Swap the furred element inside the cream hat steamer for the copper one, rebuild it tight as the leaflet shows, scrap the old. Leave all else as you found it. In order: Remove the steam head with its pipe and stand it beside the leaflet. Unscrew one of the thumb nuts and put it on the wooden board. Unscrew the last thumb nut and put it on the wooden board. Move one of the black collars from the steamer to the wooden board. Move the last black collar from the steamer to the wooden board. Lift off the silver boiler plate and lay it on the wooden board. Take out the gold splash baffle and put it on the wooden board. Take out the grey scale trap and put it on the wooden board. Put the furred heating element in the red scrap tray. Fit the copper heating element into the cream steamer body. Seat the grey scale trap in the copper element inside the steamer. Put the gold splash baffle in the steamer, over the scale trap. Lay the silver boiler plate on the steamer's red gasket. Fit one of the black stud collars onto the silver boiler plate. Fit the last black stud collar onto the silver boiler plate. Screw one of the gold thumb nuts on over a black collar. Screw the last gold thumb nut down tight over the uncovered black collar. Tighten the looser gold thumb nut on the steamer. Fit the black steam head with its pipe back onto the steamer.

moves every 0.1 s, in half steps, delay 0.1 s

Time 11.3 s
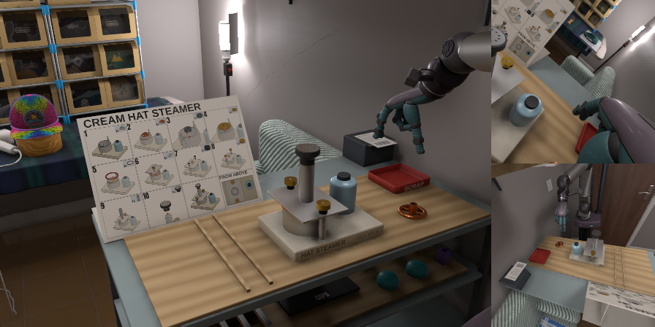C524 R582590485500600500448500586096t515488623i523605624m506606625r489541582l478541586e619522379

Rl500501492
R497494499t500508501i500489501m500492500r501500495l500501496
R488478497500502500500t500512501i500485501m500488500r500500496
R471462493t500514501m500488500
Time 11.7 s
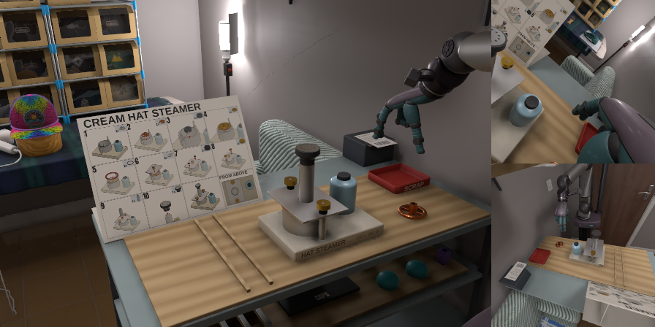C524 R582590485500600500448500586096t515489623i524603625m506605625r490540569l478539561e619522379

R442452486500504500500t500505500i500496500m500495500
R418450481500504500500t500504500i500499500m500495500
R396456475500504500500t500506500i500497500r500500499l501500499
R389464474500504500500t500502500i500499500m501499500l501500500
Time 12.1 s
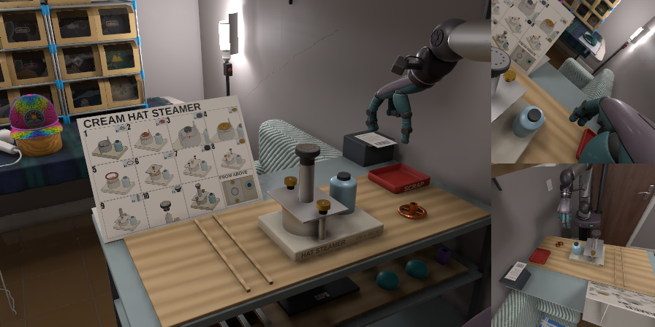C524 R574583484500600500450500587077t515501624i524591626m506594625r490540566l478539560e619522379

R382474472500504500500m501499500
R382480472501504502500i500502500
R379488471501504502500i500501500m500499500
R383496472501504502500
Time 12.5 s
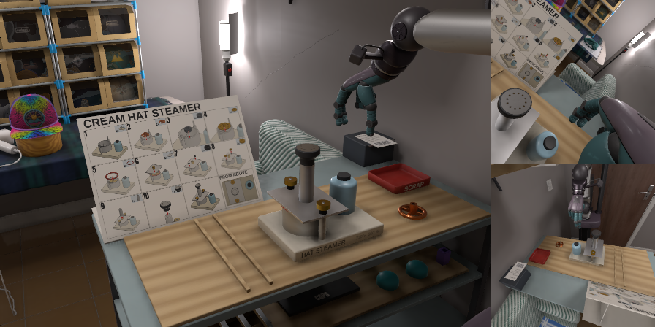C524 R554578479501600500452500588072t515503624i524590626m507591625r490540566l479539560e619522383

R393508474500504500500
R411518480500504500500
R437528486500504500500
R461528491501504502500
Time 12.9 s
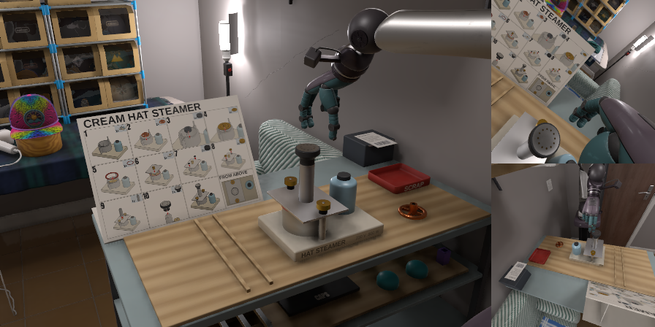C524 R535579475501600500454501589073t515503624i524591625m507591625r490540566l479539560e615522393

R482520494
hold
hold
hold
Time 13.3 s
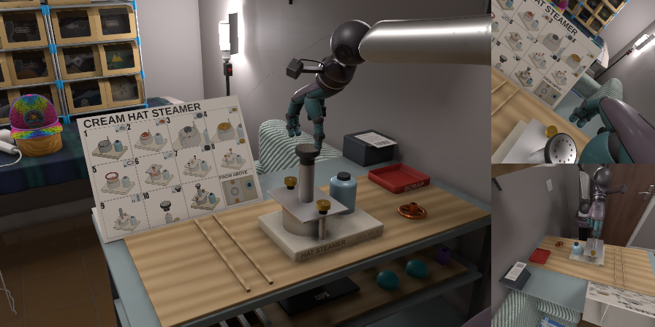C524 R529583474500600500456500590073t515503624i524591625m507591625r490540566l479539560e613522396

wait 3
R506496499
R508496499
hold
hold
